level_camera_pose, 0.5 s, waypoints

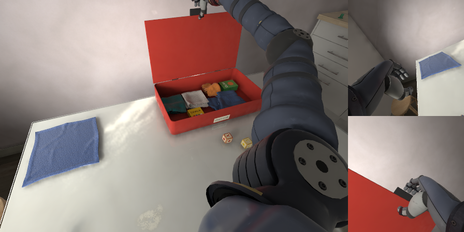R 113 208 869, -13 81 57, -18 -59 79, 50, tips 15 14 125, 21 79 125, 4 80 125, -13 80 122, -28 81 109. L -476 423 40, -11 87 47, 48 46 -74, 30, tips 15 -25 124, 21 -69 125, 4 -70 125, -13 -69 122, -28 -72 109. Base. Head -45 46. Camera 647, 0 72 69, 100 0 0
R528552467487581557482441579050t500500500i500500500m500500500r500500500l500500500 L381606260489587547548546426030t500500500i500500500m500500500r500500500l500500500 B500500500 E500500

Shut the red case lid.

R525552476487581557482441579044t500504499i500498500m500497500r500496500l500497500
